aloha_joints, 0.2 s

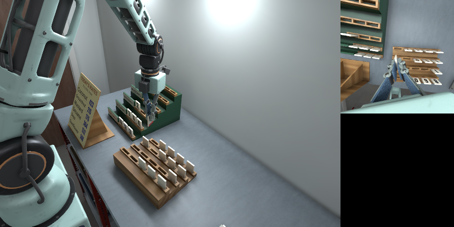R joints -9 26 17 111 -10 45 7, 445 177 1028, 0 0 -100, 42 -91 0, 5. Torso joints 450. Base. Camera 84 -370 1511, 52 62 -58, 78 -62 5
[-0.158, 0.457, 0.296, 1.930, -0.178, 0.784, 0.119, 0.03, 0.450, 0.000, 0.000, 0.000]

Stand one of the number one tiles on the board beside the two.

[-0.283, 0.475, 0.200, 1.853, -0.121, 0.829, 0.520, 0.00, 0.450, 0.000, 0.000, 0.000]
